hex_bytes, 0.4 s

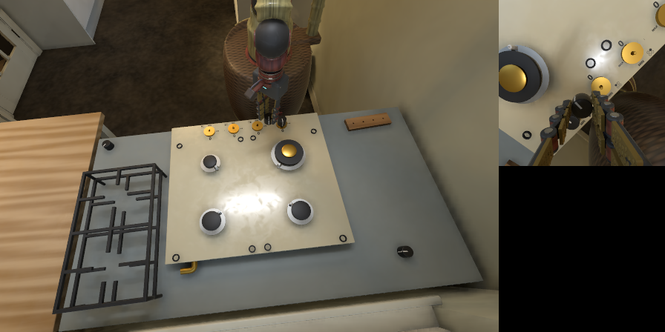R 44 616 476, 2 100 0, -76 2 65, 31. Base. Camera 747, -3 91 42, 100 4 0

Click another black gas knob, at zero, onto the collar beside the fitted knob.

86A97B90A7FF7FE712D65800800800
